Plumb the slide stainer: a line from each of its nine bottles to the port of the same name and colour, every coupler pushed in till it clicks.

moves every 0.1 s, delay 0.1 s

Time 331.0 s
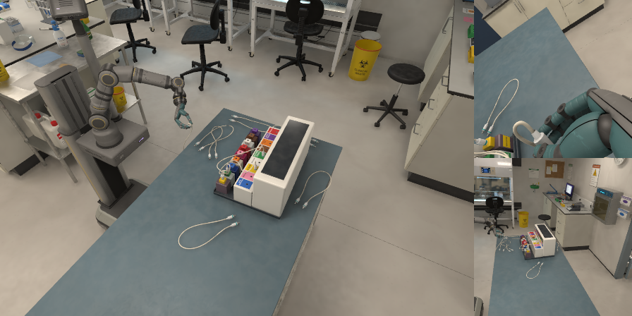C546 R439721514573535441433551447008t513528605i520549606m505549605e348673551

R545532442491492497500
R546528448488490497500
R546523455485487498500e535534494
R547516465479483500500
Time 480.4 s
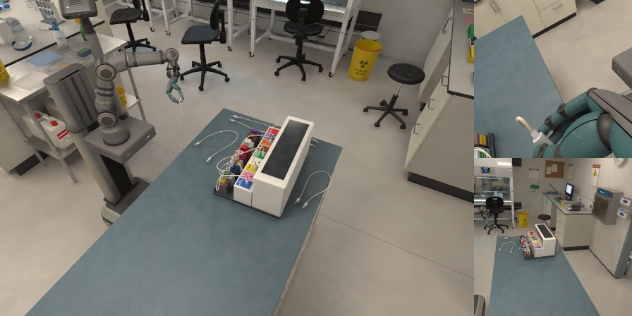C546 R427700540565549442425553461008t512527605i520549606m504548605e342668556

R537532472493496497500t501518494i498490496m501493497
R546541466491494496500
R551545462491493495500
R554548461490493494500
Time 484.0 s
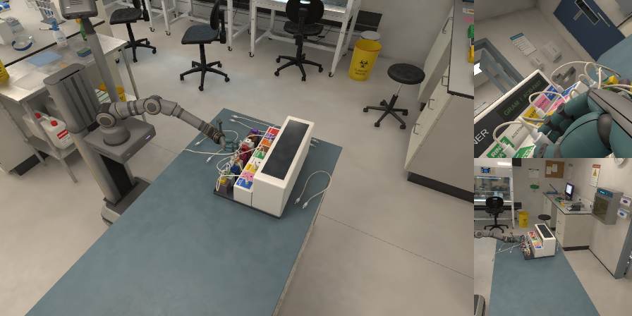C546 R498743502597497476476496403008t512527605i521548606m506548606e389717553

R499506500
R499507500501500500500
R499507500
R499506500
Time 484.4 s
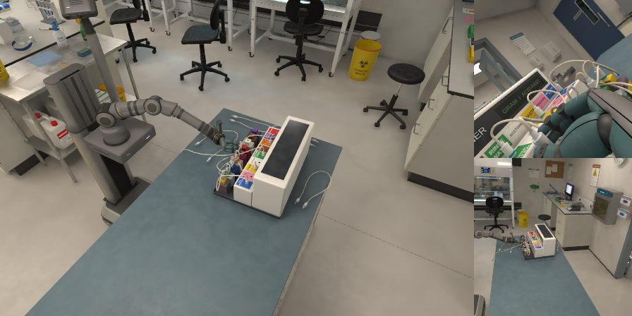C546 R498744502597497476476496403008t512527605i521548606m506548606e389718553

R499507500
R500507500
R500507500
R500507499
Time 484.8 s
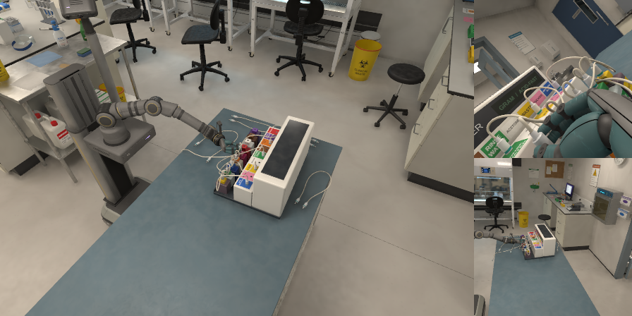C546 R498747502597497476476497403008t512527605i521548606m506548606e389719553

R499506499
hold
hold
hold
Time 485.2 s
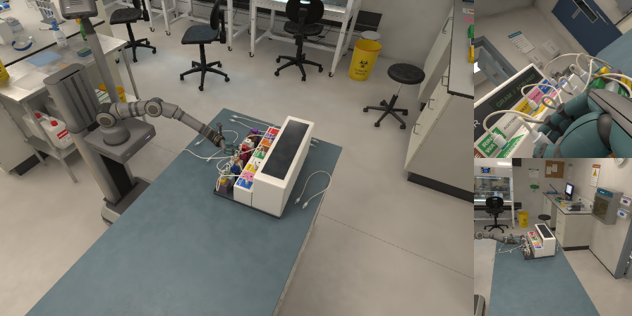C546 R498749502597497476476497403008t513527605i521548606m506548606e389720553

hold
hold
R500503499t502523491i497489496m498489495
R500506499t504535482i496483492m498484491
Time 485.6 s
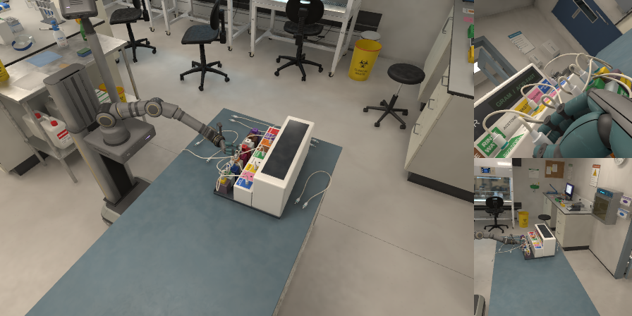C546 R498749502597497476476497403008t513527605i521548606m506548606e389721553

R500509499t506541476i495479489m498480488
R499511499t506541475
R499514499i496478489
R500516499m498480488
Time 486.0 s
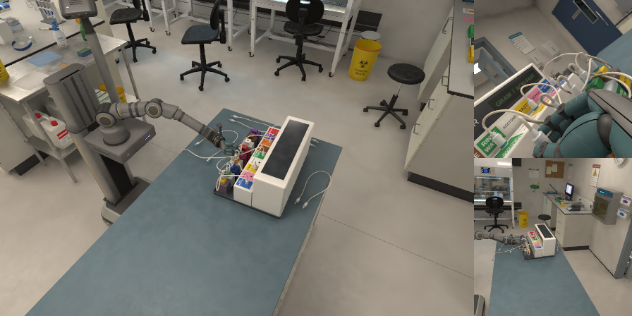C546 R498750502597496476476497403007t514528605i521548606m506548605e389722552

R500519499
R500521498
hold
hold
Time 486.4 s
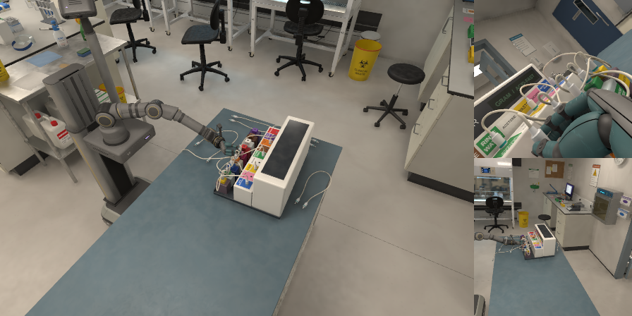C546 R498751503597495476476496403007t516529605i519549606m506548606e390724552

R500518498
hold
hold
R500508499t502540475m497479487
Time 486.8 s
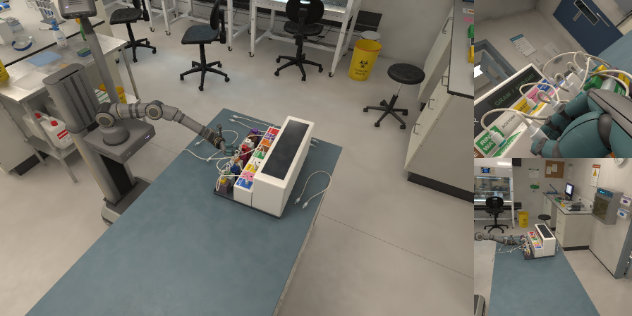C546 R498751503597495476476495403007t518529605i519549606m507548606e390725552

R500500499t500533483i497482492m498484491
R500498499t497512494i500497497m499498496
R500498499t496492499i500510499m500511499
Rt497488500i501512500m501513500
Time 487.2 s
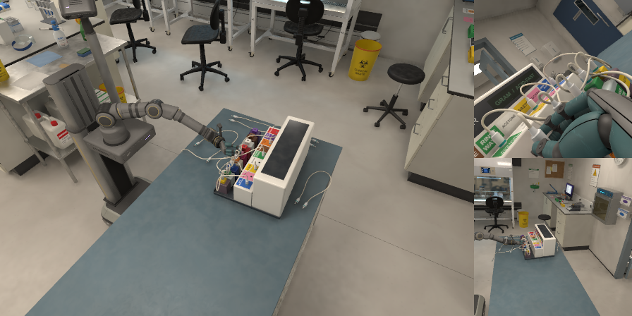C546 R498750503597497476476496403008t516529605i520550606m505549606e390723552

R498499498t497486500i500512499m500513500
R494499498t498491501i500506500m499511500
R489499500t499497500m499508500
R478499502m499507500
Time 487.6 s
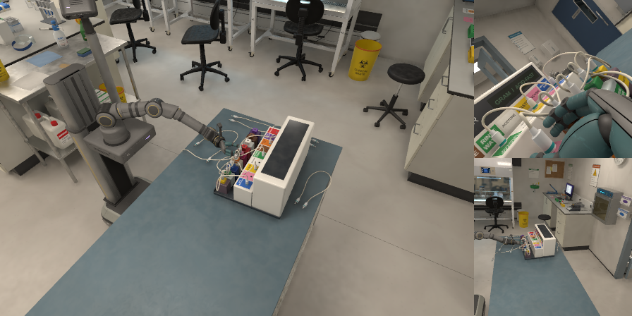C546 R498750503597497476476497403032t513517604i520562605m506561605e389721553

R470499505i500499500m500506501
R468500506m500503501e491471520
R473499506m500500501
R483500503m500496500
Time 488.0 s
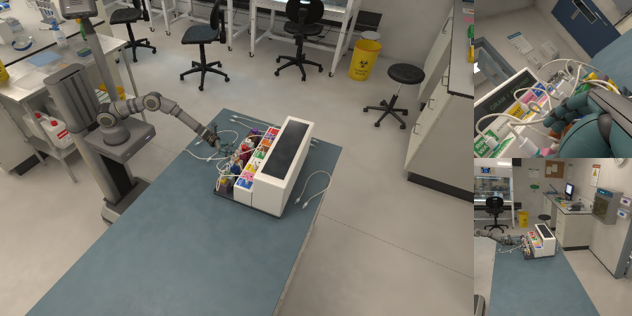C546 R490750504597497477476497403036t512516604i520562605m505567605e387713557

R491499501m500495500
hold
hold
hold
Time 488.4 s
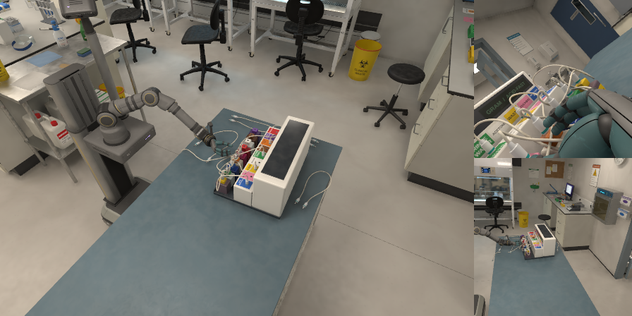C546 R486750505597497477477497403034t512516604i520562605m505563605e386709560

hold
hold
hold
hold
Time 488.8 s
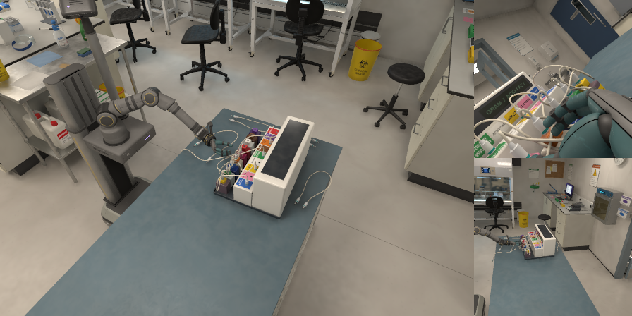C546 R485750505597497476476497403033t512516604i520562605m505562605e386709560

hold
hold
hold
hold
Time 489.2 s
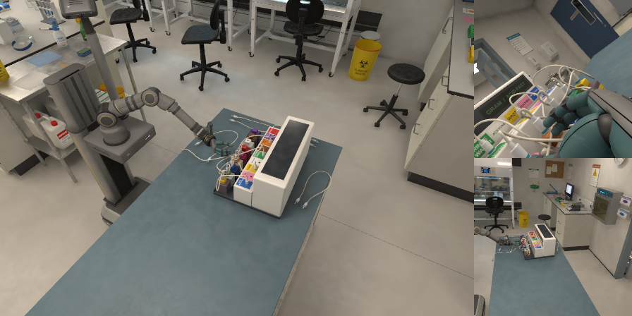C546 R485750505597497476476497403033t512516604i520562605m505562605e386709560

hold
hold
hold
hold
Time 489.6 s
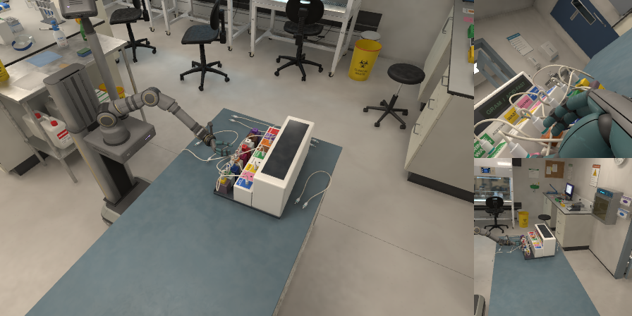C546 R486750505597497476476497403033t512516604i520562605m505562605e386709560

hold
hold
hold
R493500504501501500500t500496500i500505500m500504500
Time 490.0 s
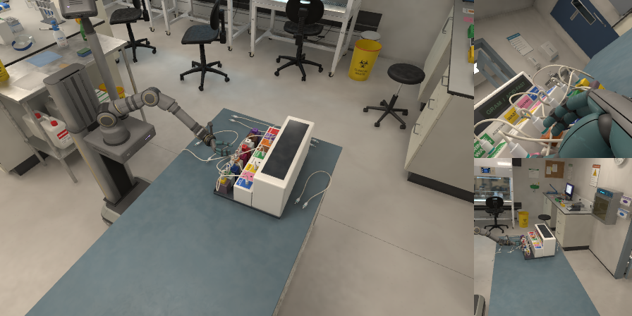C546 R486750505597497476476497403033t512516604i520562605m505562605e386709560

R484500510501502501500t500492500i500509500m500508500
R468499522502504503500
R453498532503505505500m500505500
R440498542504507506500
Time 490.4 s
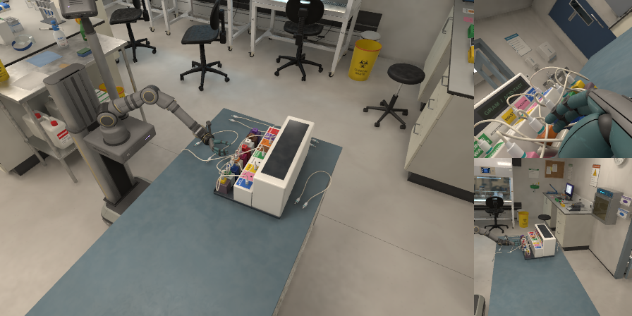C546 R482750508597498475475498403046t512511604i520569605m505569606e384706562

R432498547504508507500
R428498550504509508500
R427498550504509508500
R427498551504509508500e461467516
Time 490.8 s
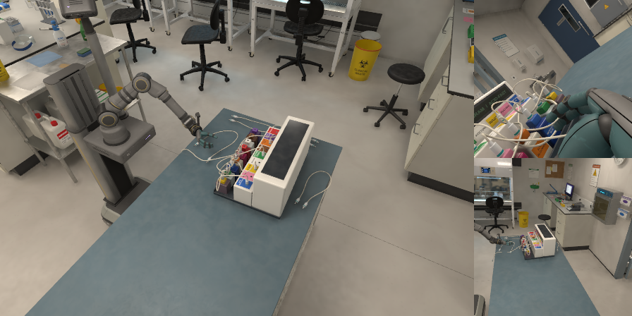C546 R465750520595505469469500405049t512509604i520570605m505571605e374692569

R427498551504510508500
R427500550504510508500
R430503549504509508500
R438515546503508508500
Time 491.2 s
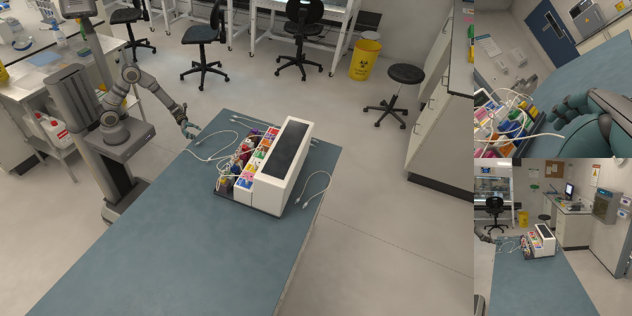C546 R438750538590516459458501409049t512509604i520570605m505571605e362682573

R449529543503506507500
R463549538503504506500
R474564533503503505500
R480574526503504505500
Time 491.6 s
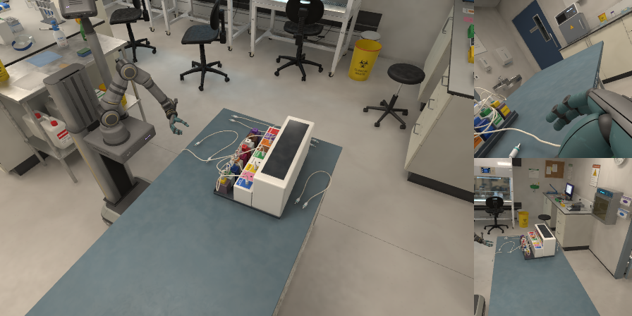C546 R420757552585524454452500412049t512509604i520570605m505571605e358681578

R480575519503507504500e525554533
R475569506502513503500
R470559496502518502500
R471544488501519501500
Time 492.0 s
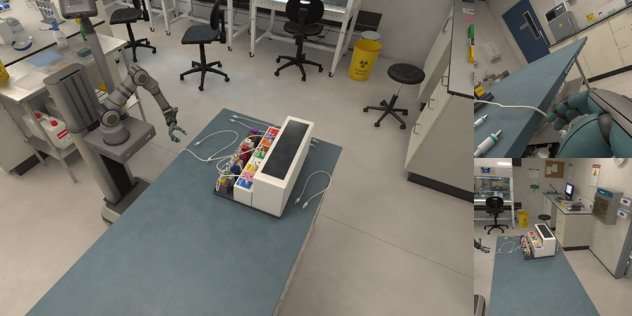C546 R413781560581529449446500416049t512509604i520570605m505571605e366697589

R476530487501516501500
R485517490501511501500
hold
hold
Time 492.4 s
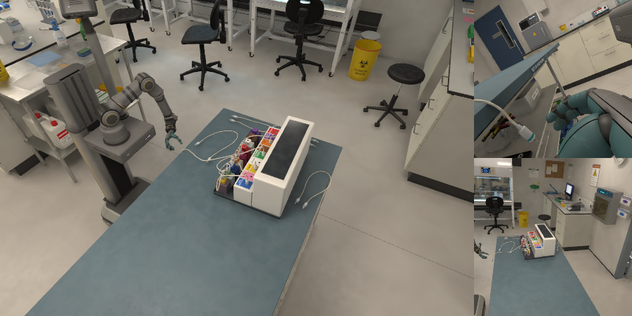C546 R405793556570530435432500427049t512509604i520570605m505571605e371707591

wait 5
R501500499
hold
hold
hold
R501498493501500503500
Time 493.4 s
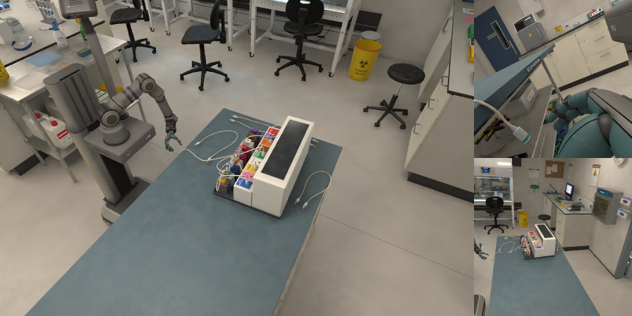C546 R404794555568531434430500428049t512509604i520570605m505571605e371708590

R503497486502500507500
R505496475503500513500
R507495468504501517500
R510497465504501518500
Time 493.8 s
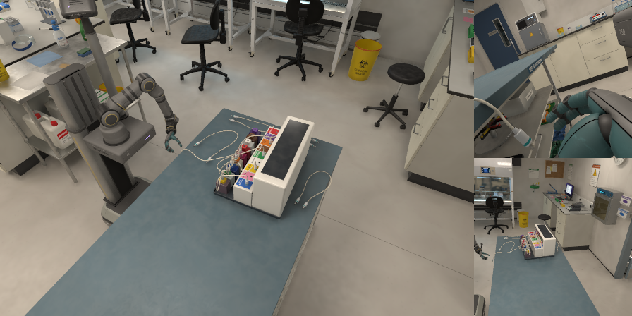C546 R405793552566536434430497428049t512509604i520570605m505571605e372706588

R512500467503501515500
R513506472502500510500
R514509477
R512510482
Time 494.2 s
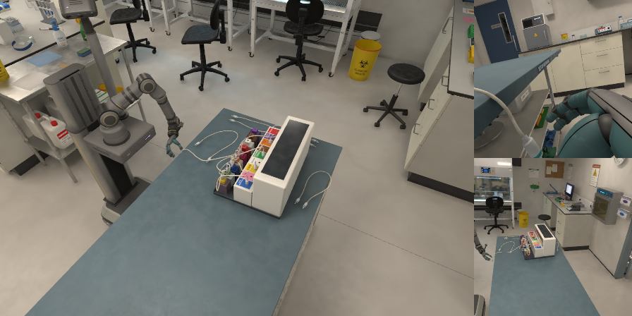C546 R409794541558550435431487429049t512509604i520570605m505571605e375703581

R510508487
R506505492
hold
hold
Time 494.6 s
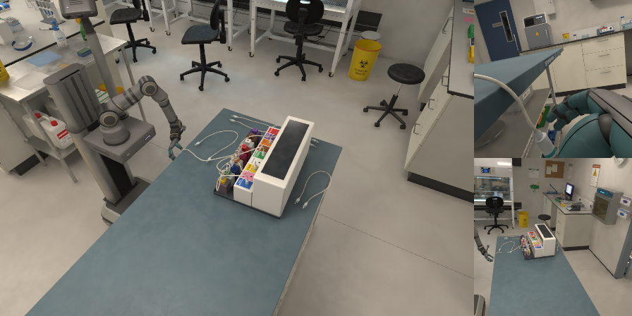C546 R412797537557550435431487429049t512509604i520570605m505571605e378705579

hold
R500499499502501501500t500504500i500497500m500497499
R500499499505501502500t500509500i500491500m500491500
R500499499507501503500t500513500i500488500m500488500
R500499499508501504500t500511500i500488500m500488500
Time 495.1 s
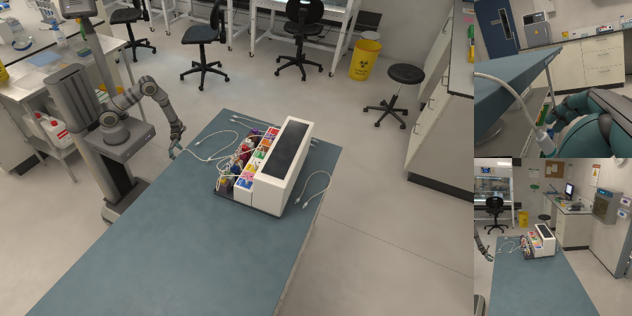C546 R412797537556553436431488429039t512514604i520565605m505565605e378705578

R499499499508501504500t500501500i500499500m500499500
R500499499508501504500t501506499i499497500m500497499
Rt500502500i500497500m500497500
Rt500503500
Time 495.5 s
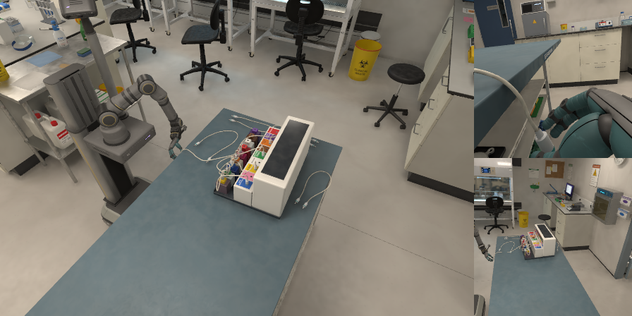C546 R412797537553560441431491428024t513522604i520558605m505558605e377701575

Rt500501500i500499500m500499500
Rt501508498i499496499m500496499
Rt501500500i500499500m500499500
Rt500505499i500497499m500497499
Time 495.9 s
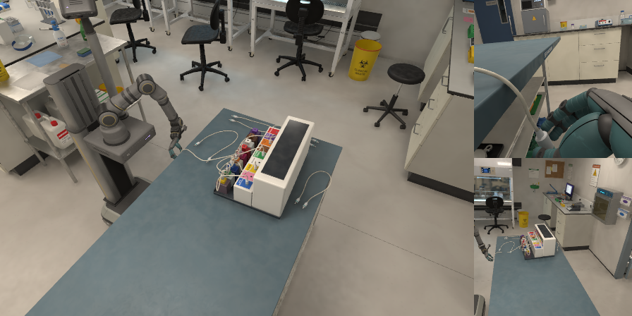C546 R412797537553562441431491428015t513526603i519554605m505554605e377700574

Rt499500501i501497500m500497500
Rt499501501m500496500
Rt500501501i500497501
Rt500503500i500496500m500496500
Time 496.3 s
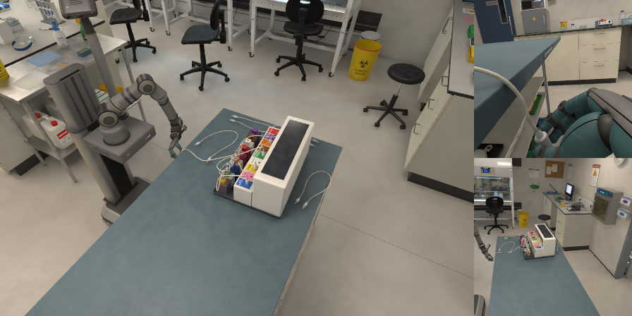C546 R412797537553561441431491428012t513526604i520551605m505551605e377700574

Rt500499500i500495500m500496500
Rt500501500i500499500m500501500
Rt501508498i499497499m500499499
Rt502516495i498496498m500496497
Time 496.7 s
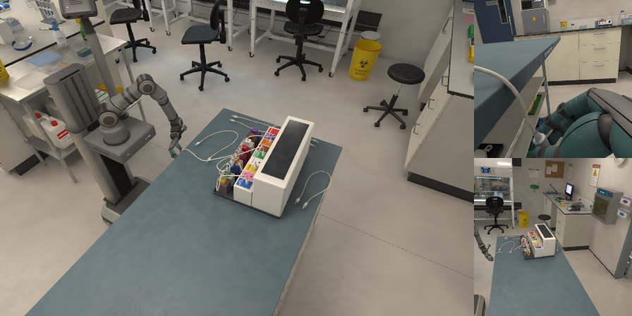C546 R412797537553561441431491428011t513526605i521549606m505550605e377700574

Rt502518494i498493497m500493497
Rt502515495i498492497
Ri499491497
hold
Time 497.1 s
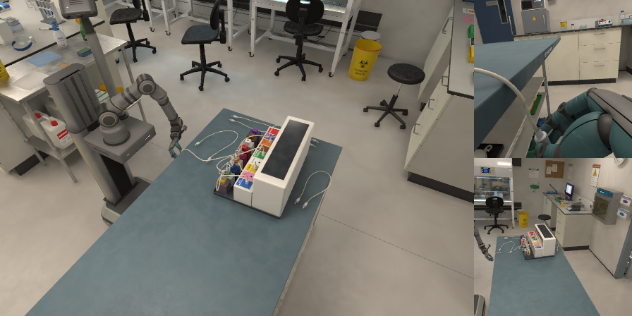C546 R412797537553561441431491428008t513529604i520550605m506549605e377700574

Rt501515495
hold
hold
R502492501502499496500
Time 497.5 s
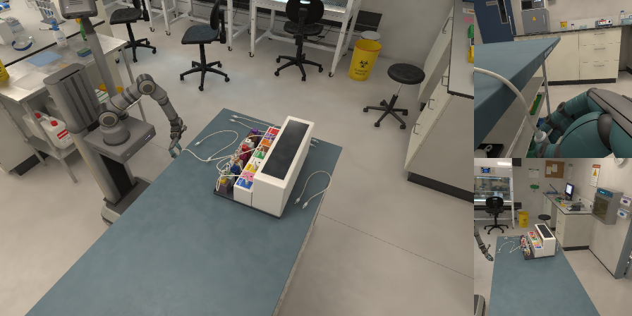C546 R412797537553561441431491428008t513529604i521549605m506549605e377700574

R505482505505498491500
R510465511509495482500
R514452516512493475500
R518440520515491469500
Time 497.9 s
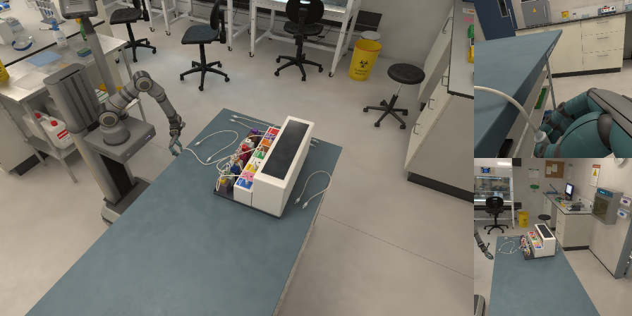C546 R414790539561558447433503426008t513529604i521549605m506549605e374695574

R520434521516491467500
R522430519515491468500
R524428514512493473500
R527425506507495481500
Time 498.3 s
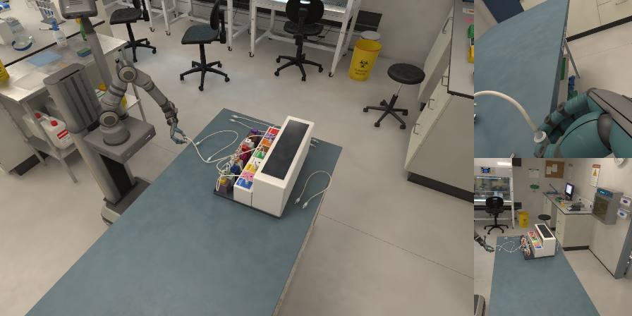C546 R421769547583540462447538424008t513529604i521549605m506549605e360678569

R529423498502497490500
R530423491498498496500
R528426488496499500500
R523439489496500501500
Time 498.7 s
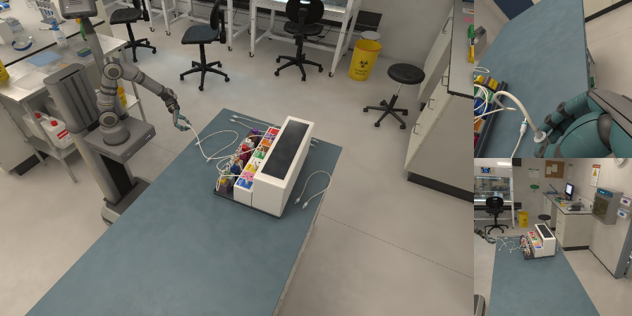C546 R431745547589531467456546423008t513529604i521549605m506549605e347670562

R517454491496500501500
R510473494
hold
hold
